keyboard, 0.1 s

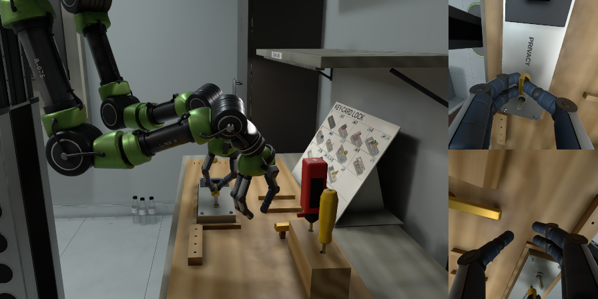R 72 372 813, 0 100 0, -88 0 -47, 28, tips 0 -23 145, 12 22 147, -12 22 146. L -22 377 982, -19 98 -2, 98 19 8, 1, tips 0 6 143, 12 -12 147, -12 -11 147. Base. Camera 465, 0 27 96, 100 0 0

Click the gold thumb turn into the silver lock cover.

L> f2 x1 thumb 0 0 1 index 0 0 -1 middle 0 1 -1
